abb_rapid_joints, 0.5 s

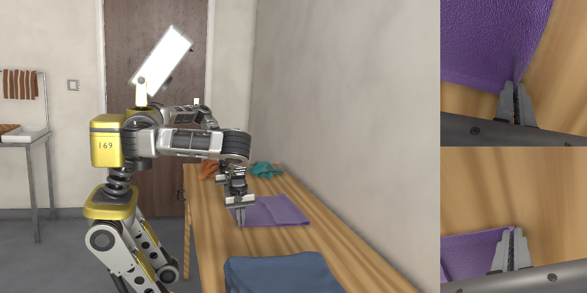R joints 95 23 -123 104 -102 58 -6, 414 -83 785, 13 0 -99, -99 -3 -13, 4. L joints 89 41 -117 112 71 -63 -12, 405 162 784, 13 0 -99, -99 -2 -13, 4. Torso joints 377. Base. Camera 167 -1209 1363, 13 96 -24, 99 -12 5
T_ROB_R: MoveAbsJ [94.6,23.1,-123.1,104.5,-102.5,57.6,-5.8], vmax, fine, tool0;
T_ROB_R: g_MoveTo 3.9;
T_ROB_L: MoveAbsJ [89.1,41.0,-117.1,111.6,70.6,-62.8,-11.9], vmax, fine, tool0;
T_ROB_L: g_MoveTo 4.1;
Set_torso [377.0];
Set_base [0.0,0.0,0.0];

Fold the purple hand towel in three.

T_ROB_R: MoveAbsJ [97.0,23.5,-120.7,102.0,-97.0,60.0,-11.2], vmax, fine, tool0;
T_ROB_R: g_MoveTo 0.0;
T_ROB_L: MoveAbsJ [91.8,41.4,-114.8,109.3,76.2,-65.0,-16.4], vmax, fine, tool0;
T_ROB_L: g_MoveTo 2.7;
Set_base [-0.1,0.0,0.0];
